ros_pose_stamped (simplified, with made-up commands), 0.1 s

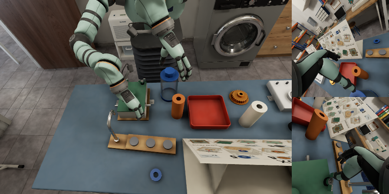R 632 -89 91, 0 0 -100, 79 62 0, 34, tips 7 14 104, 18 61 105, 3 61 105. L 578 51 252, 0 0 -100, -73 -68 0, 81, tips 13 10 103, 18 -89 104, 3 -90 105. Base. Camera 940 8 601, -59 -9 -80, -2 99 -10
right_pose: {position: {x: 0.6318, y: -0.0889, z: 0.0905}, orientation: {x: 0.437, y: 0.899, z: -0.002, w: 0.000}}
right_gripper: {position: 0.0337}
right_thumb: {thumb_x: 0.0073, thumb_y: 0.0143, thumb_z: 0.1039}
right_index: {index_x: 0.0178, index_y: 0.0607, index_z: 0.1048}
right_middle: {middle_x: 0.0034, middle_y: 0.0607, middle_z: 0.1050}
left_pose: {position: {x: 0.5780, y: 0.0510, z: 0.2521}, orientation: {x: -0.918, y: 0.397, z: -0.001, w: 0.000}}
left_gripper: {position: 0.0806}
left_thumb: {thumb_x: 0.0127, thumb_y: 0.0103, thumb_z: 0.1033}
left_index: {index_x: 0.0178, index_y: -0.0890, index_z: 0.1043}
left_middle: {middle_x: 0.0034, middle_y: -0.0895, middle_z: 0.1052}
base: {forward: 0.0000, left: 0.0000, turn_left: 0.000}

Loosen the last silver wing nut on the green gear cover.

right_pose: {position: {x: 0.6120, y: -0.0857, z: 0.0907}, orientation: {x: 0.438, y: 0.899, z: -0.001, w: 0.000}}
right_gripper: {position: 0.0275}
right_thumb: {thumb_x: 0.0113, thumb_y: 0.0213, thumb_z: 0.1039}
right_index: {index_x: 0.0178, index_y: 0.0609, index_z: 0.1049}
left_pose: {position: {x: 0.5774, y: 0.0515, z: 0.2525}, orientation: {x: -0.918, y: 0.398, z: -0.002, w: 0.000}}
base: {forward: -0.0001, left: 0.0000, turn_left: 0.001}
